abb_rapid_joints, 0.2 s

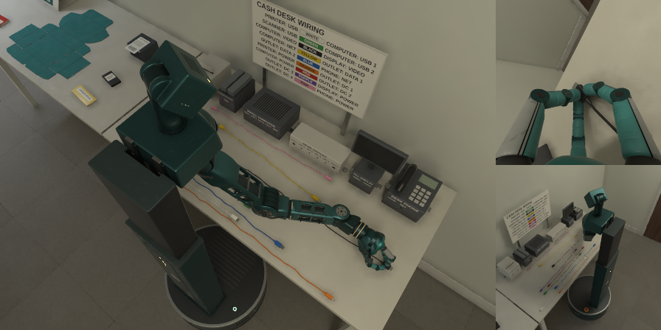R joints 59 29 57 88 33 94, 309 -610 39, -2 -74 -67, 2 67 -74, 10, tips 0 -5 145, 15 9 151, -15 9 151. Torso joints 621. Base. Camera -262 -474 1292, 41 34 -85, 62 -79 -3
MoveAbsJ [58.9,29.3,56.7,87.9,32.9,94.0], vmax, fine, tool0;
g_MoveTo 10.2;
Set_thumb [0.0,-5.0,145.1];
Set_index [15.2,8.8,150.8];
Set_middle [-15.3,8.9,151.1];
Set_torso [621.0];
Set_base [0.0,0.0,0.0];

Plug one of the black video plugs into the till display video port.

MoveAbsJ [59.5,26.1,66.9,95.4,29.9,85.0], vmax, fine, tool0;
g_MoveTo 0.3;
Set_thumb [0.0,-4.7,144.9];
Set_index [-2.4,-1.0,140.2];
Set_middle [2.4,-2.0,140.4];
Set_base [-0.1,0.0,0.0];
